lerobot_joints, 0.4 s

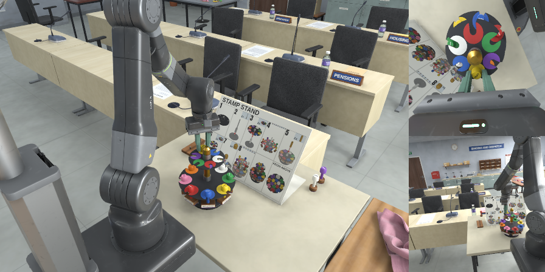R joints -24 24 111 0 46 143, 407 82 208, 0 0 -100, -88 48 0, 24. Torso joints 524. Base. Camera -223 -562 850, 59 59 -55, 70 -71 -2
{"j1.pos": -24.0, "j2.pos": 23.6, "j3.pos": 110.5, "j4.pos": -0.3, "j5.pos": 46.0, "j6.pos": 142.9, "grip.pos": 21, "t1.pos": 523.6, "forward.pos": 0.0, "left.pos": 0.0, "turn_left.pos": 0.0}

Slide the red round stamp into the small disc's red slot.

{"j1.pos": -24.0, "j2.pos": 23.6, "j3.pos": 110.5, "j4.pos": -0.4, "j5.pos": 45.9, "j6.pos": 142.9, "grip.pos": 35, "t1.pos": 523.6, "forward.pos": 0.1, "left.pos": 0.0, "turn_left.pos": 0.0}
